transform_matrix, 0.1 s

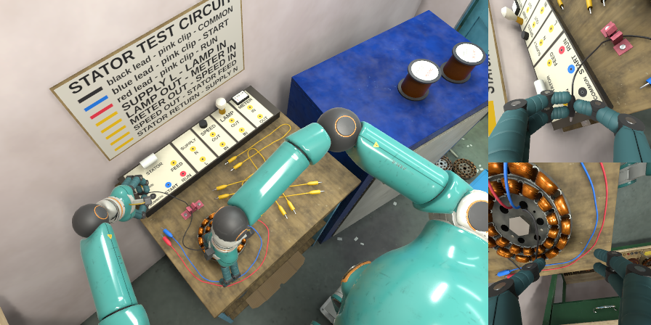R 440 182 61, 5 25 -97, -97 23 1, 72, tips 0 -46 146, 12 44 146, -12 44 146. L 723 183 85, 28 -57 -78, -62 51 -59, 4, tips 0 14 130, 12 -6 131, -12 -7 132. Base. Camera 253 241 942, 34 -32 -88, -73 -68 -3
right matrix: -0.222 -0.974 0.049 0.440 -0.942 0.228 0.248 0.182 -0.253 0.009 -0.967 0.061; gripper: 0.072; thumb: 0.000 -0.046 0.146; index: 0.012 0.044 0.146; middle: -0.012 0.044 0.146
left matrix: -0.730 -0.624 0.279 0.723 -0.650 0.508 -0.566 0.183 0.211 -0.594 -0.776 0.085; gripper: 0.004; thumb: 0.000 0.014 0.130; index: 0.012 -0.006 0.131; middle: -0.012 -0.007 0.132
base: 0.000 0.000 0.000

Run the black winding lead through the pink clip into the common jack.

right matrix: -0.222 -0.974 0.049 0.440 -0.942 0.228 0.248 0.182 -0.252 0.009 -0.968 0.060; thumb: 0.000 -0.045 0.146
left matrix: -0.678 -0.668 0.307 0.725 -0.626 0.306 -0.717 0.178 0.386 -0.678 -0.626 0.085; gripper: 0.000; thumb: 0.000 -0.003 0.117; index: 0.012 0.004 0.125; middle: -0.012 0.010 0.120
